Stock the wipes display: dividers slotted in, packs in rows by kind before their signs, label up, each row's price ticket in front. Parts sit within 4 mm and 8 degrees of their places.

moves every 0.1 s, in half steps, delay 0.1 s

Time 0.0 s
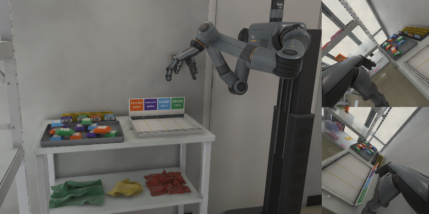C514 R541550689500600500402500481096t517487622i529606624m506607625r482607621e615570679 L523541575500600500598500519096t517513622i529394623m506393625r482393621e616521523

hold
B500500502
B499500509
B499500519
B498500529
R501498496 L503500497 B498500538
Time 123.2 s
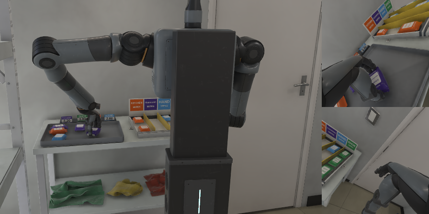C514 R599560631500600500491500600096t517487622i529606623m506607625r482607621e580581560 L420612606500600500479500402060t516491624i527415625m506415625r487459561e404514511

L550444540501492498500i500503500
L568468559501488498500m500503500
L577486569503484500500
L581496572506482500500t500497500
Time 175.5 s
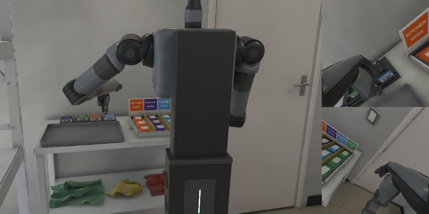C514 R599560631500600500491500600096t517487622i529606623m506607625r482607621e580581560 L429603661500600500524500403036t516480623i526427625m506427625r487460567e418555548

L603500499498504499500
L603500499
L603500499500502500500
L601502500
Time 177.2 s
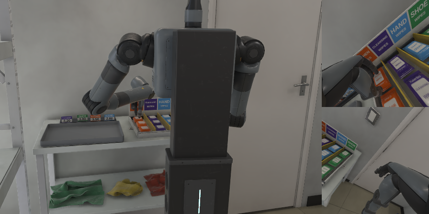C514 R599560631500600500491500600096t517487622i529606623m506607625r482607621e580581560 L473608662499600505521505402036t516480623i526427625m506427625r487460567e434566557

L499516504511500502500
L499518502
L499518502
L500514503
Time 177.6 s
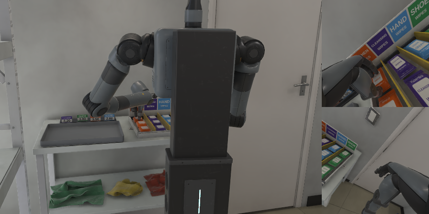C514 R599560631500600500491500600096t517487622i529606623m506607625r482607621e580581560 L473612663498599511521512403036t516480623i526427624m506427624r487460567e435568554

L502508504500496500500
L503504508501490498500
L502502510501490498500
L501502508500492500500i500499500
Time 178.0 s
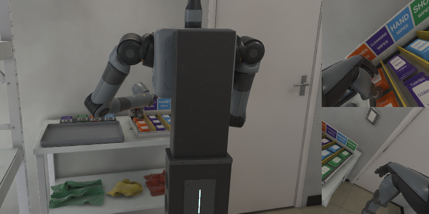C514 R599560631500600500491500600096t517487622i529606623m506607625r482607621e580581560 L473613664498599512525512404036t516480623i526427624m506427624r487460567e437569555

L500502506
L500500503t501499501
L499496502
L499490502i500499501m500499501
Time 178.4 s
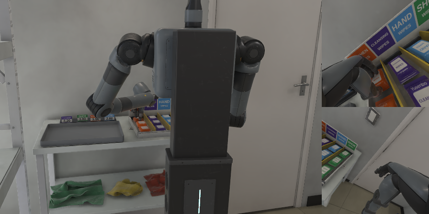C514 R599560631500600500491500600096t517487622i529606623m506607625r482607621e580581560 L473612665497599512528512405036t517480624i526427624m506427624r487460567e438569556

L502482501
L502478501
L500478500i500501500
L500480500
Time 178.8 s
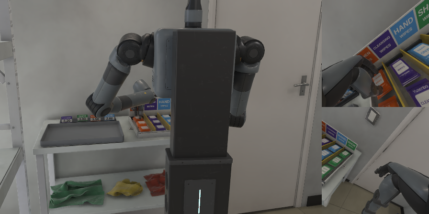C514 R599560631500600500491500600096t517487622i529606623m506607625r482607621e580581560 L473609666497599512528512405036t517479624i526426625m506426625r487460567e438569556

L500486500
hold
hold
hold
hold
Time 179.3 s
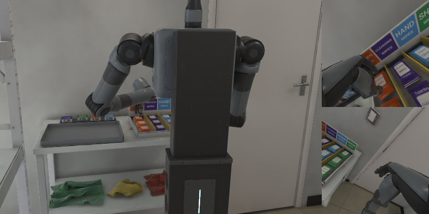C514 R599560631500600500491500600096t517487622i529606623m506607625r482607621e580581560 L473606666497599512528512405036t517479624i526427625m506426625r487460567e437569557

L481498497t500494499i499507499m500506499
L459498496
L432496497498500499500t500494500i499506500m500506500e462482483
L415496495i500504500m500505500e455474479
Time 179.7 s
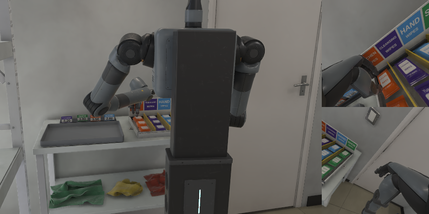C514 R600560631500600500491500600096t517487622i529606623m506607625r482607621e580581560 L465606665498599511528512405025t517474623i525433624m506432624r487460567e433567554

L402494495496500499500t499497500m500504500
L400494493493500499500t500499500m500501500
L399494495t500495498i500503499m500502499r500500498
L399494495496502499500t500499500i500501500m500501500r500500499
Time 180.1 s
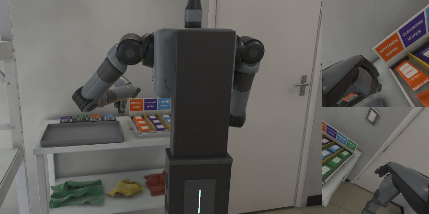C514 R599560631500600500491500600096t517487622i529606623m506607625r482607621e580581560 L443605664498600508528508404019t517471623i525436624m506435624r487460567e424561550

L399494495494502498500t500496499i500502499m500503499r500500498
L397494493493500499500i500501500r500500497
L397494493494500500500t500501500i500499500m500500501r500500501e467462493
L400494493496500499500t500499500i500500501m500500501r500500501
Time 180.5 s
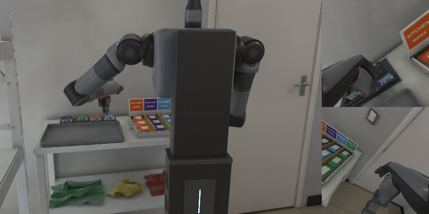C514 R599560631500600500491500600096t517487622i529606623m506607625r482607621e580581560 L424604663499600504527504404014t517468623i525438624m506438624r487460564e418555548

L402494495496500499500t500502501i500499501m500499501r500500503
L403494496496500499500
L415494495
L427494495497500500500
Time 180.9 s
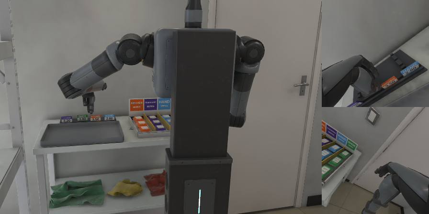C514 R599560631500600500491500600096t517487622i529606623m506607625r482607621e580581560 L403603662500600501527501404016t517470623i525437625m506437625r487460567e413548547

L449496495
L467498498
hold
L496498499
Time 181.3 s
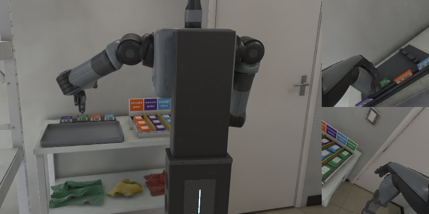C514 R599560631500600500491500600096t517487622i529606623m506607625r482607621e580581560 L393602661500600500526500404017t517470624i525437625m506437625r487460567e411545549

hold
L500500500
hold
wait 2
L502512501500502500500
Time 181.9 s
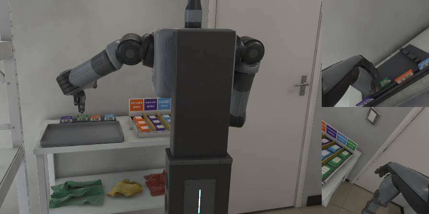C514 R599560631500600500491500600096t517487622i529606623m506607625r482607621e580581560 L393602661500600500526500404017t517470624i525437625m506437625r487460567e411545549

L503526503
L504530501
L503528500
L500524500
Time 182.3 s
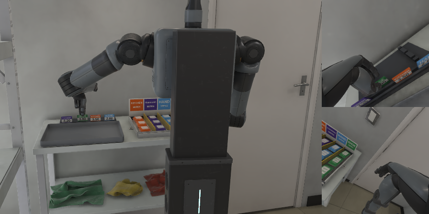C514 R599560631500600500491500600096t517487622i529606623m506607625r482607621e580581560 L394608661500600500526500403017t517470624i525437625m506437625r487460567e413547550

L500518500
L500510500
hold
hold
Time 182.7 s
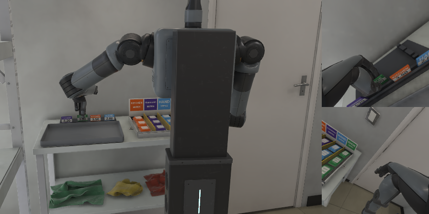C514 R599560631500600500491500600096t517487622i529606623m506607625r482607621e580581560 L394611662500600500526500403017t517470624i525437625m506437625r487460567e414548550

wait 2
Lt500495500i499506500m500506500
hold
Lt500495500i499507500m500506500
Lt500495500i499507500m500506500
Lt500496500i499506500m500506500
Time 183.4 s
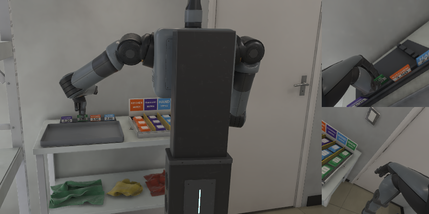C514 R599560631500600500491500600096t517487622i529606623m506607625r482607621e580581560 L394611662500600500526500403006t517465624i524443625m506443625r487460567e414548550

Lt500495500i500505499
L500490500t500497499m500501499
L500472500t501492497i500504498m500502498r500500497
L513450498
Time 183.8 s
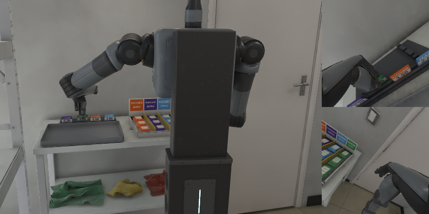C514 R599560631500600500491500600096t517487622i529606623m506607625r482607621e580581560 L394610661500600500526500403001t517464624i524447625m506446626r487460567e414548550

L533434492t501492497i500506498m500505498r500500497
L560436483500502500500r500500497e482478472
L586458477
L604480474500502500500t501492498r500500497
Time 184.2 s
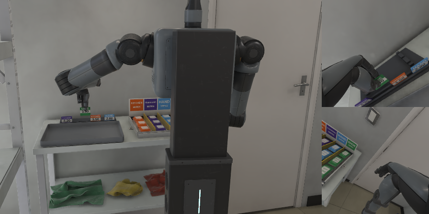C514 R599560631500600500491500600096t517487622i529606623m506607625r482607621e580581559 L403597659500600500525500403000t517463623i524447625m506447625r487460563e410544544

L610494473
L610500473498504499500r500500497
L609502472
L609500472
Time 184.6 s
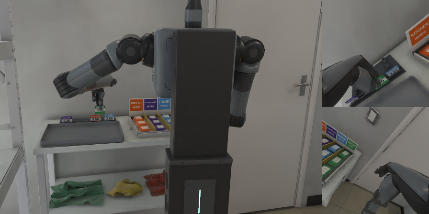C514 R599560631500600500491500600096t517487622i529606623m506607625r482607621e580581559 L423595654500600500524500403000t517463624i524447625m506447625r487460560e411547541

L609500472500502500500r500499499
L609500472500504500500
L609500472e519526509
L609500472500504500500e521526515
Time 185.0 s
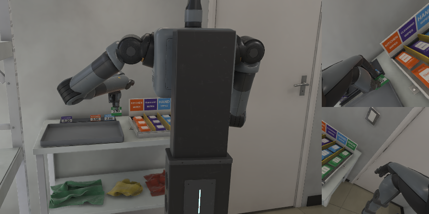C514 R599560631500600500491500600096t517487622i529606623m506607625r482607621e580581559 L446595647500600500522500402000t517463624i524447625m506447625r487459558e415553540

L607500474
L609502472498502499500
L609500472498502499500
L609500472500504500500
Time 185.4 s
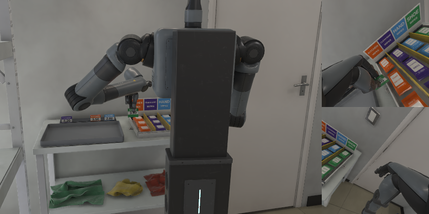C514 R599560631500600500491500600096t517487622i529606623m506607625r482607621e580581560 L470595641500600500520500402000t517463624i524447625m506447625r487459558e421560544

L609500472500504500500
L609500472e549528535
L609500472500504497500e552526537
L607500474e558526537
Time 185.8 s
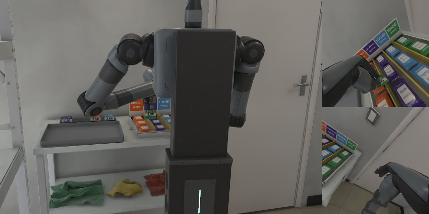C514 R599560631500600500491500600096t517487622i529606623m506607625r482607621e580581560 L496595634500600500518500402000t517463624i524447625m506447625r487459558e435568553

L606500472
L609500472500502500500
L610500471500504500500
L609500472
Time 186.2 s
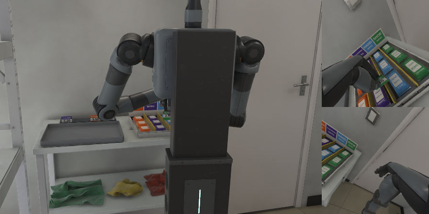C514 R599560631500600500491500600096t517487622i529606623m506607625r482607621e580581560 L517595629500600500516500401000t517463624i524447625m506447625r487459558e446573558

L607502471e579508531
L599508474500502500500
L584522480
L558530484
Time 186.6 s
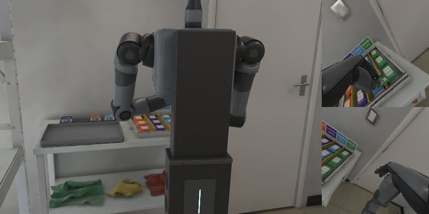C514 R599560631500600500491500600096t517487622i529606623m506607625r482607621e580581560 L539596623500600500515501401000t517463624i524447625m506447625r487459558e463575564

L532530491
L511524496
hold
hold
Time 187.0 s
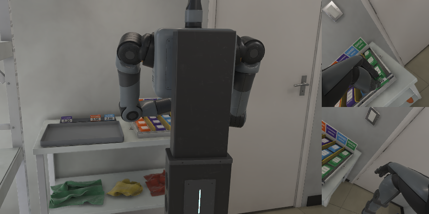C514 R600560631500600500491500600096t517487622i529606623m506607625r482607621e580581560 L548602620500600500514500401000t517463624i524447625m506447625r487459558e469576564

hold
hold
hold
L500500500502498501500
L503502503502496504500
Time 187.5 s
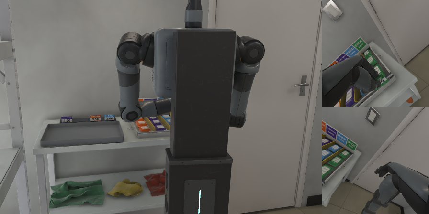C514 R599560631500600500491500600096t517487622i529606623m506607625r482607621e580581560 L548602620500600500515500401000t517463624i524447625m506447625r487459558e469576564

L506504505503494508500
L505504507504492511500
L506502505504492511500
L505502504502494507500
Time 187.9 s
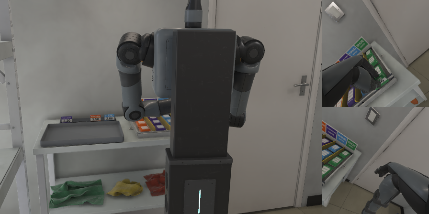C514 R599560631500600500491500600096t517487622i529606623m506607625r482607621e580581560 L549603622493600503519504402000t517463624i524447625m506447625r487459558e472575565

L503504503502496504500
L500508503
L500510500
L499508502
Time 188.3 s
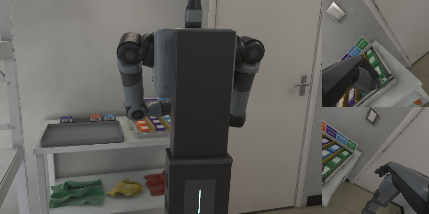C514 R599560631500600500491500600096t517487622i529606623m506607625r482607621e580581560 L549604622491599503522505403000t517463624i524447625m506447625r487459558e475575566

L497508503
L499510502
L498512499500500497500
L498512499501500493500
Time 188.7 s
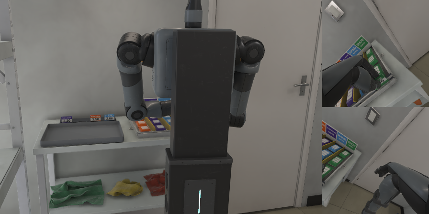C514 R599560631500600500491500600096t517487622i529606623m506607625r482607621e580581560 L549606623491600503522505403000t517463624i524447625m506447625r487459558e475575566

L496510499502500491500e481502497
L493510499502500491500
L494510498503500490500
L497510497
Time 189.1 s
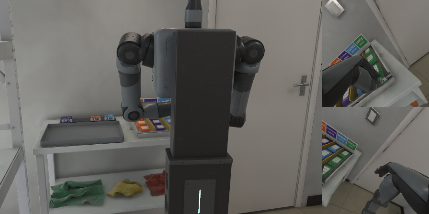C514 R599560631500600500491500600096t517487622i529606623m506607625r482607621e580581560 L548609622498600505522505403000t517463624i524447625m506447625r487459558e470576564

L498508499
hold
hold
hold
hold
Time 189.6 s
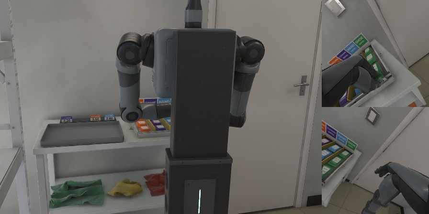C514 R599560631500600500491500600096t517487622i529606623m506607625r482607621e580581560 L548610622499600506522506403000t517463624i524447625m506447625r487459558e470576563

hold
L500500500t501494498i500503499m500502499r500499500
Lt500498500i500501500m500501500r500499500
L500498500t500501500i500499500m500499500r500501500
L500494500t500502500i500499500m500499500r500501500
L500482500t500502500i500498500m500498500
L496470502t500502500i500497500m500497500
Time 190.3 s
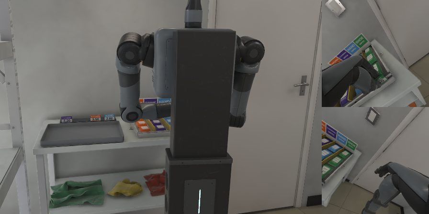C514 R599560631500600500491500600096t517487622i529606623m506607625r482607621e580581560 L548609622499600505522506403003t517465624i524445625m506445625r487459558e470576563

L472466511t500506500i501492500m500492500r500500502
L442470521i501491499m500492499r500501505
L416482530498500499500t500503500r500501506e434492496
L403492536i500497500r500500505e424488493
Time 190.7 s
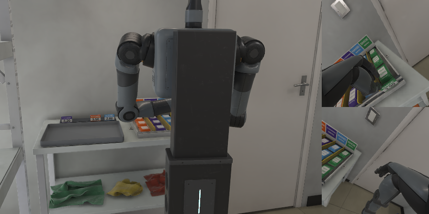C514 R600560631500600500491500600096t517487622i529606623m506607625r482607621e580581560 L540602625499600505522506403016t517470624i525438625m506438625r487460561e466576564

L398498536r500500504
L399500537499500502500
L401500536497500500500
L401500536e433476482
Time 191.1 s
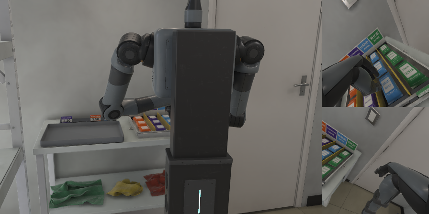C514 R599560631500600500491500600096t517487622i529606623m506607625r482607621e580581560 L515602634500600504522504403018t517470624i525436625m506436624r487460566e446572559

L399500537e435472484
L398500539499498502500e442472482
L398500536e446472480
L401500536498500499500e449470480
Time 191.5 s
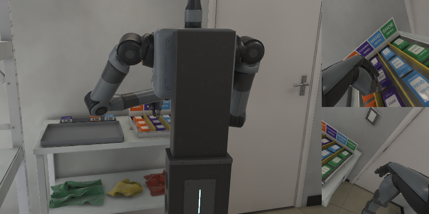C514 R599560631500600500491500600096t517487622i529606623m506607625r482607621e580581560 L496602642500600503523503403018t517470624i525436625m506436624r487460566e436568557

L401500536498500499500e452470482
L399500537e458468485
L398500536499500502500e462468489
L398500536e465468491
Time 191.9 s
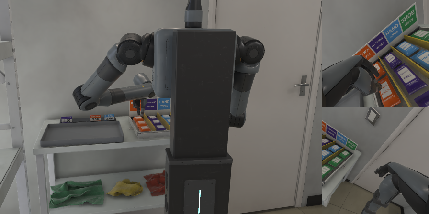C514 R599560631500600500491500600096t517487622i529606623m506607625r482607621e580581560 L472602651500600501522501403018t517470624i525436625m506436624r487460566e423559552

L401500536498498499500e470470495
L399500537498498499500
L399500537
L401500536
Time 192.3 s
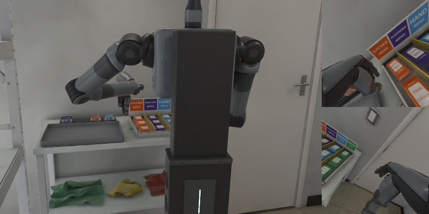C514 R599560631500600500491500600096t517487622i529606623m506607625r482607621e580581560 L450603659500600500523500403018t517470624i525436625m506436624r487460566e417553552

L412500532500500500500
L427500527
L447498518
L467498511
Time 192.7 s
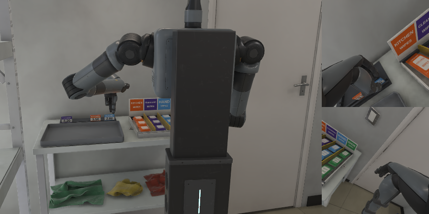C514 R599560631500600500491500600096t517487622i529606623m506607625r482607621e580581560 L434603665501600500523499403018t517470624i525436625m506436624r487460566e415549553

L485498505
L496500502
L500500500
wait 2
L497514500499498502500
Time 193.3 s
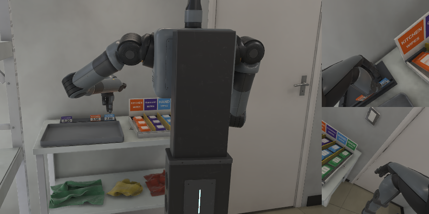C514 R599560631500600500491500600096t517487622i529606623m506607625r482607621e580581560 L432602665501600500523500403018t517470624i525436625m506436624r487460566e415549553

L496526502
L496528502
L497526500
L498522499
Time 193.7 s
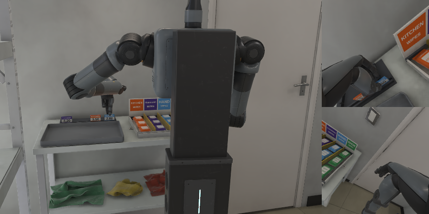C514 R599560631500600500491500600096t517487622i529606623m506607625r482607621e580581560 L431607666500600499524499403018t517470624i525436625m506436624r487460566e417551554

L501518498
L503510500
L500504500
hold
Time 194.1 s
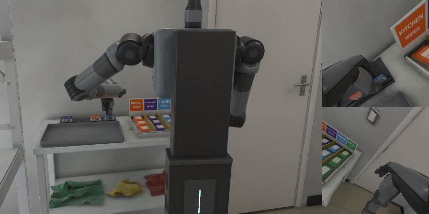C514 R599560631500600500491500600096t517487622i529606623m506607625r482607621e580581560 L431611666500600499524499403018t517470624i525436625m506436624r487460566e417552554

hold
hold
Lt500494499i499507499m500504500
hold
Lt500494500m500504501
